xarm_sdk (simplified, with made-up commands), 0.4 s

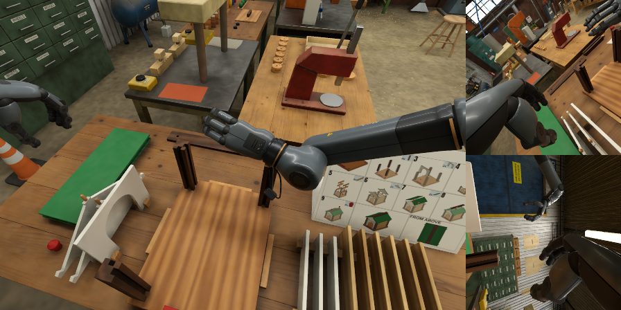R 540 31 326, 81 50 -32, -20 73 65, 50, tips 16 14 123, 27 80 125, 6 80 125, -16 80 121. L 476 385 382, 0 0 -100, -91 42 0, 48, tips 17 -14 123, 26 -79 125, 6 -79 124, -15 -79 121. Base. Head 0 49. Camera 129 0 699, 66 0 -75, 0 -100 0
right.set_servo_cartesian([540.1, 31.4, 325.8, 116.0, 43.8, 140.2])
right.set_gripper_position(439)
right.move_thumb(16.4, 14.1, 123.3)
right.move_index(26.6, 80.0, 124.8)
right.move_middle(5.6, 80.3, 124.7)
right.move_ring(-15.5, 79.8, 120.8)
left.set_servo_cartesian([475.8, 384.7, 381.7, -180.0, 0.1, -114.7])
left.set_gripper_position(427)
left.move_thumb(16.9, -14.0, 123.1)
left.move_index(26.4, -78.8, 124.9)
left.move_middle(5.6, -78.7, 124.5)
left.move_ring(-15.5, -79.2, 121.1)
base.move(0.0, 0.0, 0.0)
head.move(0.0, 48.6)

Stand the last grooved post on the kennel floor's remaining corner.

right.set_servo_cartesian([574.2, -6.6, 325.8, 123.1, 33.3, 131.9])
right.set_gripper_position(441)
right.move_thumb(16.5, 13.8, 123.4)
right.move_index(26.8, 80.1, 124.8)
right.move_middle(5.6, 79.9, 124.6)
right.move_ring(-15.8, 79.6, 120.8)
left.set_servo_cartesian([475.9, 385.0, 381.4, -180.0, 0.1, -114.7])
left.move_thumb(17.0, -14.1, 123.1)
left.move_index(26.9, -79.6, 124.1)
left.move_middle(5.6, -79.4, 123.8)
left.move_ring(-15.7, -78.8, 121.2)
base.move(-0.2, 0.0, 0.0)
